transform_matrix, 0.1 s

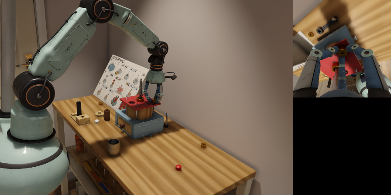R 530 17 170, 0 1 -100, -86 -50 0, 23, tips 0 -19 146, 19 9 147, -17 10 147. Base. Camera -203 -941 641, 54 76 -36, 82 -57 5
matrix: 0.504 -0.864 0.000 0.530 -0.864 -0.504 0.006 0.017 -0.005 -0.003 -1.000 0.170; gripper: 0.023; thumb: 0.000 -0.019 0.146; index: 0.019 0.009 0.147; middle: -0.017 0.010 0.147
base: 0.000 0.000 0.000

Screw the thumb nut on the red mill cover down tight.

matrix: 0.846 -0.534 0.000 0.530 -0.534 -0.846 -0.003 0.016 0.002 0.003 -1.000 0.170; gripper: 0.033; thumb: 0.000 -0.025 0.146; index: 0.022 0.011 0.147; middle: -0.022 0.013 0.147
